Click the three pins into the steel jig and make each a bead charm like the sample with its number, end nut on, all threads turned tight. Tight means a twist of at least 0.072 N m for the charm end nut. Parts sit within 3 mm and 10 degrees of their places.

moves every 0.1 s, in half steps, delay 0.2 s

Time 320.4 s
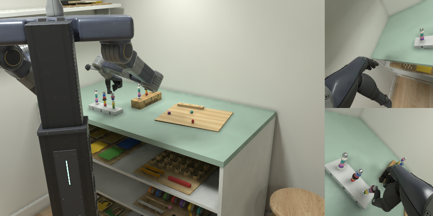C521 R427637677501600504535496593011t518528607i518566607m507543574r490540566l478540558e485603614 L340615648500600500518500402096t515512623i521394624m504394625r487393622l472396602e380615582

hold
hold
hold
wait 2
R501500496
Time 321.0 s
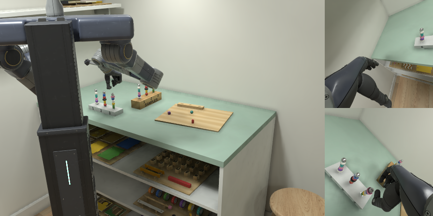C521 R426631677501600504535496593011t518528607i518566607m507543574r490540566l479539559e485600616 L340615648500600500518500402096t515512623i521394624m504394625r487393622l472396602e380615582

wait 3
Rt500498502i500502504m499500502
Rt500491511i500512513m499502516
Rt500477517i500527517m498517537
Rt499467514i503530512m499548546
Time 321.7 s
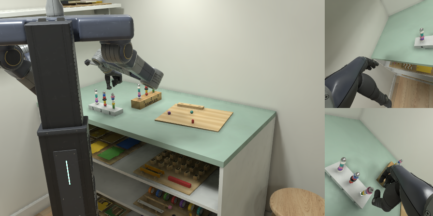C521 R427632676501600504535496593012t518528607i517567608m506543574r490540566l479539559e485601616 L340615648500600500518500402096t515512623i521394624m504394625r487393622l472396602e380615582

Rt498471506i505522504m501558533
Rt498482499i506510500m502540512
Ri504506499m502521501
hold
